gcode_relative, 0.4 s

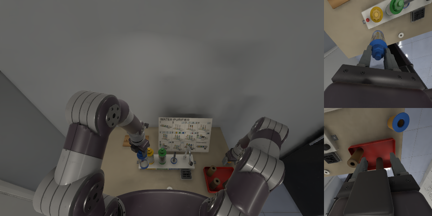R 373 -451 158, -1 0 -100, 0 -100 0, 67. L 350 116 350, -1 0 -100, -51 -86 1, 36. Base. Camera 23 0 1014, 71 1 -70, 1 -100 0

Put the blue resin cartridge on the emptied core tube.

T1 G91 G1 X54.2 Y-54.2 Z-7.0
T2 G91 G1 X0.6 Y-0.5 Z-0.1 A0.0 B0.0 C0.0 S0.0
